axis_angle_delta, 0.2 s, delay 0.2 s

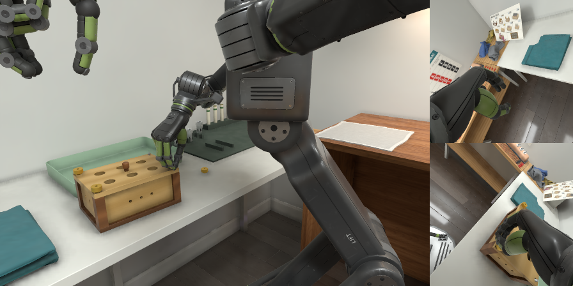R 260 39 882, 0 0 -100, 42 91 0, 0, tips 19 47 120, 22 57 124, 6 55 122, -10 43 56, -22 42 51. L 207 482 1176, 1 0 -100, -94 -33 -1, 34, tips 15 -22 124, 23 -71 125, 7 -71 125, -10 -41 66, -21 -39 60. Base. Camera -26 768 1192, 22 -92 -31, -97 -22 -3

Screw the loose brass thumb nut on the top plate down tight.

right position: -0.1 -0.2 -0.1; rotation: -0.67 0.08 0.74 0.3; gripper: 3.1; thumb: -0.5 -2.5 0.5; index: 0.1 1.3 0.2; middle: 0.0 1.5 0.3; ring: 0.0 -0.2 0.9; little: 0.1 -0.2 0.8
left position: 0.0 0.0 0.0; thumb: 0.0 0.0 0.0; index: 0.0 0.0 0.0; ring: 0.0 0.0 0.0; little: 0.0 0.0 0.0
base: 0.0 0.0 0.0
